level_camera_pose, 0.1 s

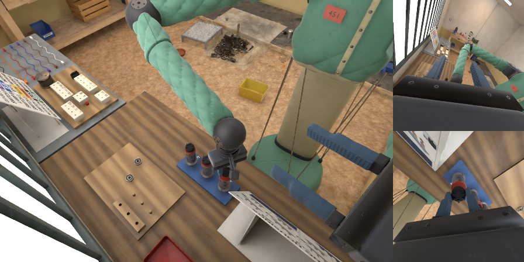R 64 725 387, 0 100 0, -94 0 -35, 33. L 113 251 153, -65 10 75, 71 -26 65, 60. Base. Camera 888, -4 79 61, 100 5 0
R516681347500600500406500465033 L528563288435510575571474565060 B500500500

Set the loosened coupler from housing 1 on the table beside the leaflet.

R519680346500600500405500468001
